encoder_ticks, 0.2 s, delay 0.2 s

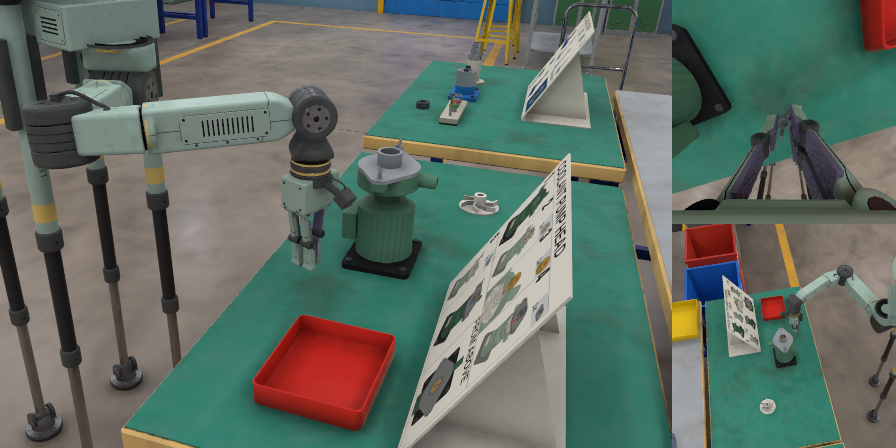R joints 54 96 -85 105 -83 94 54, 713 -9 61, -1 0 -100, -3 -100 0, 15. Torso joints 582. Base. Camera 1318 -735 585, -54 71 -44, 79 62 3
2664,3139,1082,3246,1108,3112,2657,15,582,0,0,2048

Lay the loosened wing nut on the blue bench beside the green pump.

2667,3109,1040,3257,1067,3078,2656,9,582,0,0,2048
